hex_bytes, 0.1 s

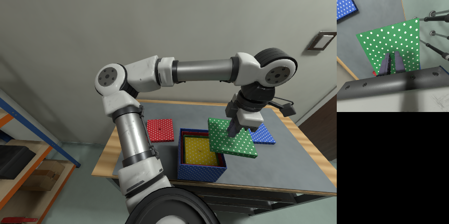R 217 332 250, 0 100 0, -18 0 -98, 12. Base. Camera 586, 0 69 72, 100 0 0

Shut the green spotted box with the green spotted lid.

6EC8228257FA81779CFFC800800800
